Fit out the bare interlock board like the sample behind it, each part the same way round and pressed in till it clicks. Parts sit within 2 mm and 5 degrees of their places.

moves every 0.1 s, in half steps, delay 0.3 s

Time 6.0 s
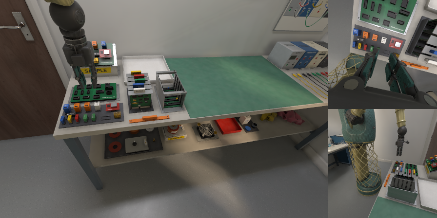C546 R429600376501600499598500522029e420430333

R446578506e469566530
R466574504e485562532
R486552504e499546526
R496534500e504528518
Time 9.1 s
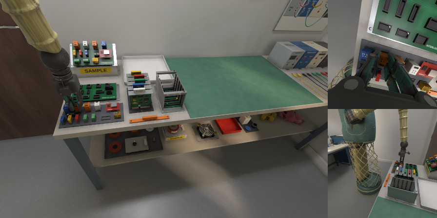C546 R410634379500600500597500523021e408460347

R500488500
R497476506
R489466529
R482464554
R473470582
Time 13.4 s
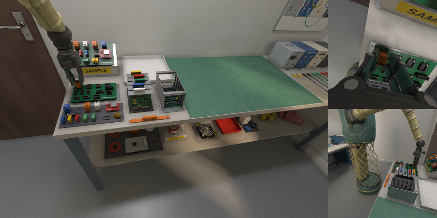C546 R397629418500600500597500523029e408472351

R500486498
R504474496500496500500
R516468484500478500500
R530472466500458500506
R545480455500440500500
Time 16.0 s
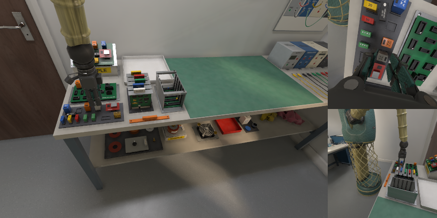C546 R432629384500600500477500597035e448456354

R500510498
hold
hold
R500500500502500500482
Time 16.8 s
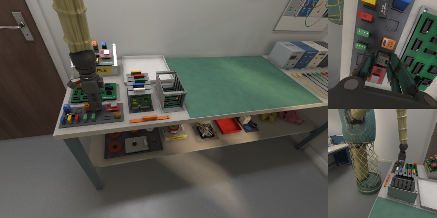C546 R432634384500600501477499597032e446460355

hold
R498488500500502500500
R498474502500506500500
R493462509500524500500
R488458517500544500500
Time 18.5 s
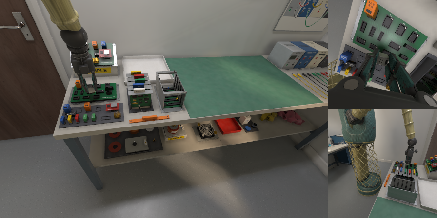C546 R421622401501600500594499533027e423455350

R476504537500588500500
R476506537502588500500
R478508535502588500500e470534499
R478508535502586500500e501526510
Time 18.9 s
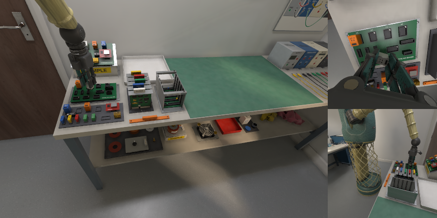C546 R417622409501600499595498469027e409461347

R483508530502576500500e520518516
R487508526502562500500e520514514
R490506517500544500500e522510514
R491506509500528500500e519506510
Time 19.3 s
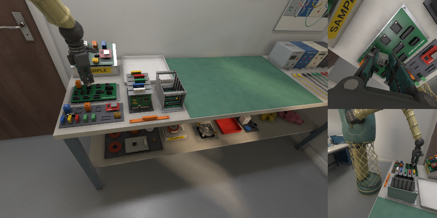C546 R411624416501600499556499417027e403469347

hold
R500500502500504502500
R500498500
R498500498500500500500
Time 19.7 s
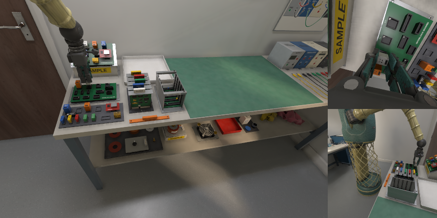C546 R409625421501600499525499403027e406471350

R498500498
hold
hold
R500504500
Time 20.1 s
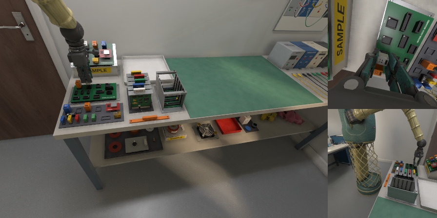C546 R409626421500600499523499403027e407471350

R498508498e511502505
R498510498e517504508
R500512500e517506508
R500518500
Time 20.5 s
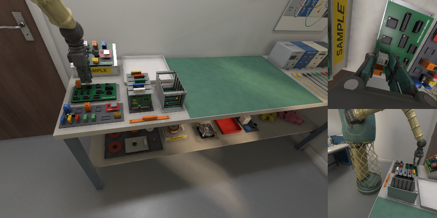C546 R409626421500600499523499403027e407471350

R500522498
R500536498
R500552498
R500556498500500500500
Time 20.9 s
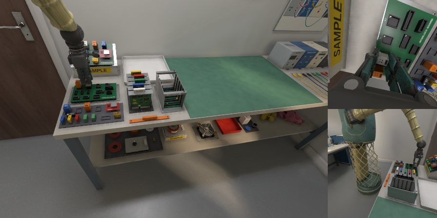C546 R409628421500600499523499403027e410473352

R500550498
R500536498
R500520498
R500506498
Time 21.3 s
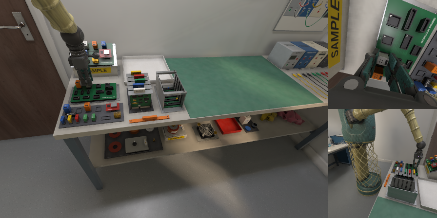C546 R409630421500600500523500403027e410475352

R500496498
R500494498
hold
hold
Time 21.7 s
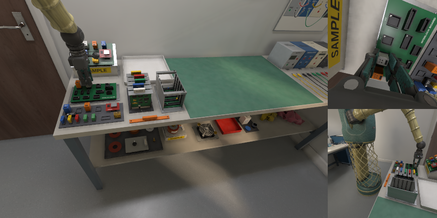C546 R409630421500600500523500403027e410474352

R500494498500500500510
R500494498500500500508
hold
hold
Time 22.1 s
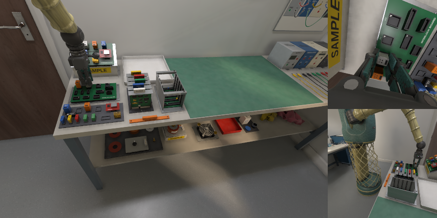C546 R409630421500600500523500403027e410474352

hold
R500500500
hold
hold
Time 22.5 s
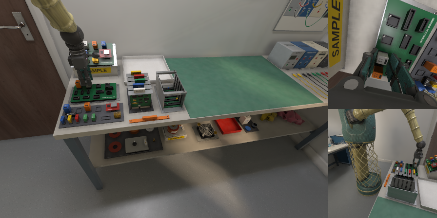C546 R409629420500600500523500403035e410473352

hold
R500488500
R502474496500496500500
R504466481500480500500
R510470467500462500494
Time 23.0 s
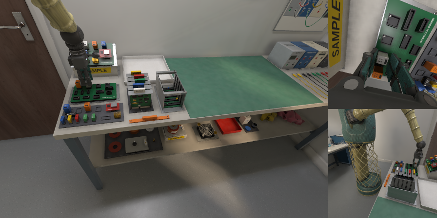C546 R409629420500600500523500403035e410473352

R516480450498442500500
R519492437498430500500
R521500433500424500500
R521504433500424500500
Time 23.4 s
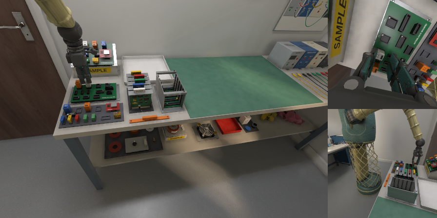C546 R410623417500600500537500407035e412466350

R521506433500424500500
R521508433498426500500
R521512435498426500500
R521514437500426500500
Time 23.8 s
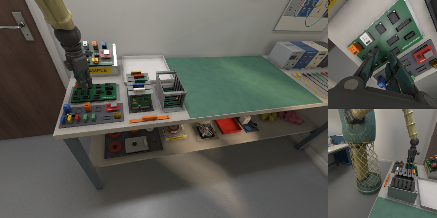C546 R414623403501600501580500440029e422457350

R518514444500436500500
R514512450500446500500
R510512465500462500500
R506510479498478500500
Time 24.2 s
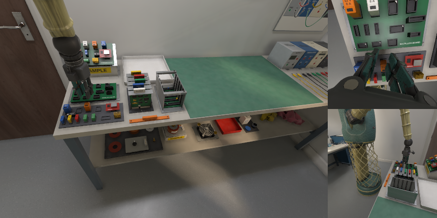C546 R419625389500600501600500491029e430454351

R503504492498490500500
R502500498
hold
hold
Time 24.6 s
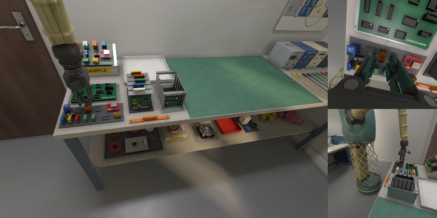C546 R421628382500600501598500521029e433454351

hold
R498508500
R498516498
R500522498
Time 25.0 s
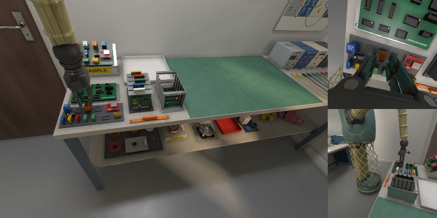C546 R421628381500600501597500523029e434454351

R500524500
R500518500
R500510500
hold
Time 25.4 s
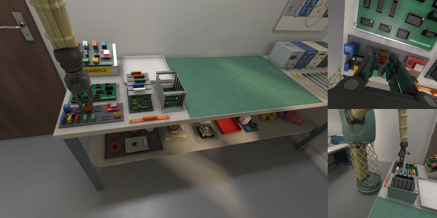C546 R421631381500600501597500523029e433457352

hold
R500500498500500500482
hold
R500500500
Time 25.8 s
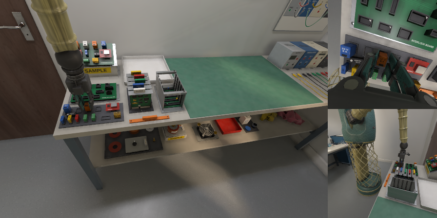C546 R421634381500600501597500523029e432459353

hold
hold
hold
R500488500
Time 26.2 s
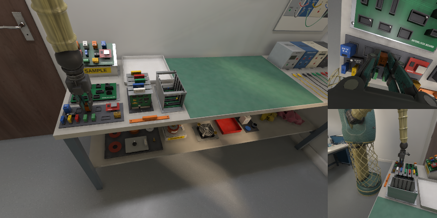C546 R421634381500600501597500523021e432459353

R499474506
R498462532
R499460561
R498468587
R498478603e540514512
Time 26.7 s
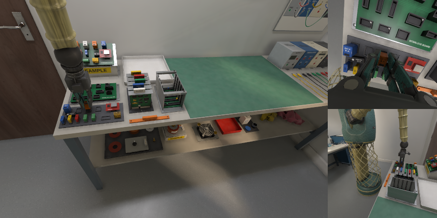C546 R421629384500600501597500523021e434456352

R498488609
R500494609
R497500597
R497506579
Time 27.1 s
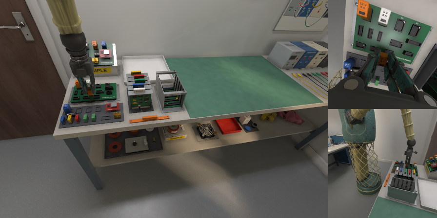C546 R421624402500600500597500523021e440457353

R498510555
R499512530
R499508510500500500500
hold
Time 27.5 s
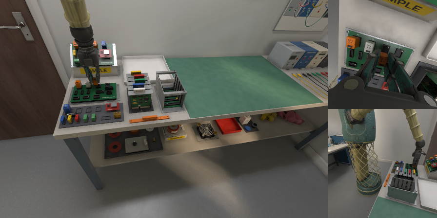C546 R421624421500600500597500522021e444466357

hold
hold
R500500500
hold
hold
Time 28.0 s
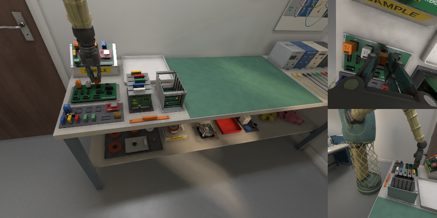C546 R420626423500600500597500522021e444470358

hold
R500502502
R502506502500498500500
R502510502
R500512500
R500518498
R500524498
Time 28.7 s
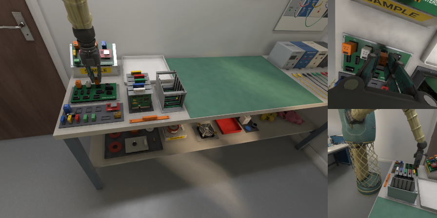C546 R421626424500600500597500523021e445470359

R498536500502500500500
R498552500
R500554500
hold
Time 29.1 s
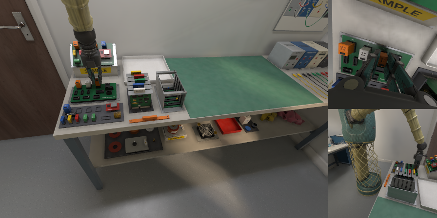C546 R421629424500600500597500523021e445473359

R500536502
R500520500
R500506500
R500496500
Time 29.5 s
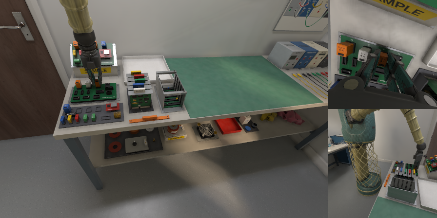C546 R421630424501600501597499523021e444474360

R500494502
hold
hold
R498494500500500500510
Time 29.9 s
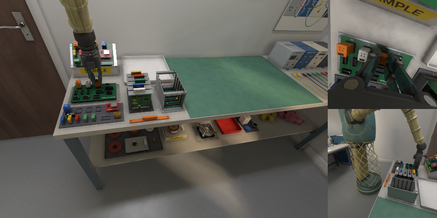C546 R421630424501600501597499523021e443473359

R498494500500500500508
hold
hold
hold
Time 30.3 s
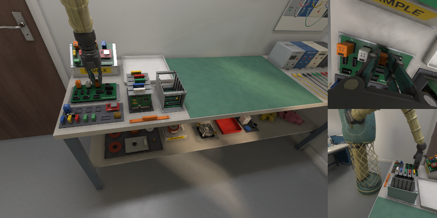C546 R421630424500600500597500523021e444473359

hold
R500488500
R500474496
R489466477
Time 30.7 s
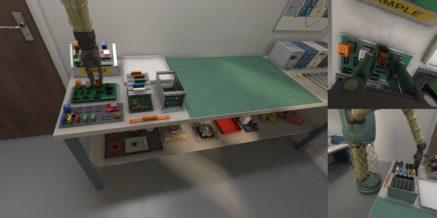C546 R421629424500600500597500523029e444472359

R478470452
R468480427
R460492410
R455502400
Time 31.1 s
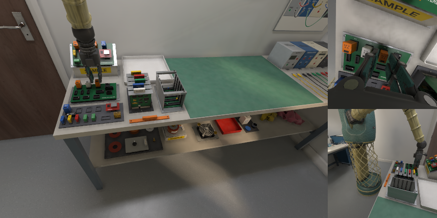C546 R419624420500600500597500523029e442465357

R455508400500502500500
R457512400
R457514402
R460516412
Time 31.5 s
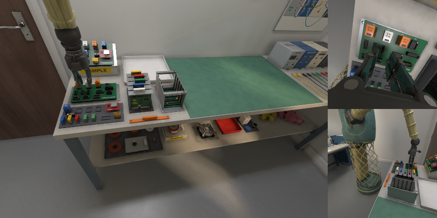C546 R412623404500600501597500523029e434458353

R468516429
R478514452
R489512471
R496508486
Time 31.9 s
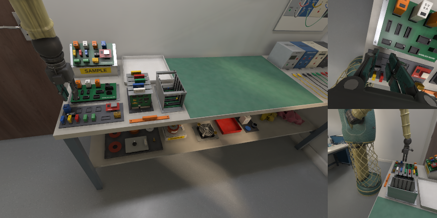C546 R403626383500600501597499523029e420454348

hold
hold
R498498500
hold
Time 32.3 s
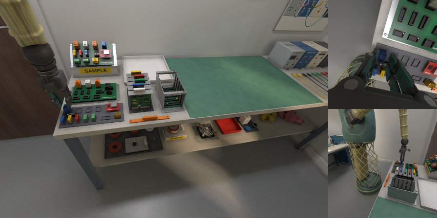C546 R400628376500600501597500523029e415455347

hold
hold
R500506500
R498514498
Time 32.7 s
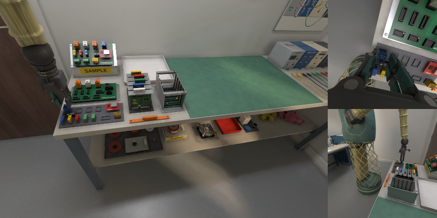C546 R400628376500600501597500523029e415455347

R498522498
R500522500
R500518500
R500510498
hold
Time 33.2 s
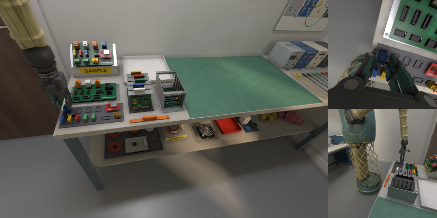C546 R399631376500600501597500523029e414457348

R500500500
R500500500500500500482
R500500500
hold
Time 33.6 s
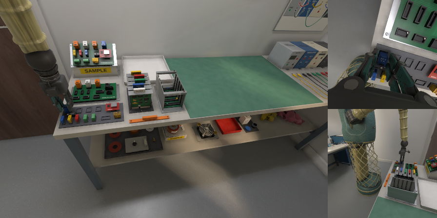C546 R399634376500600501597500523029e414460348

hold
hold
hold
R500486502
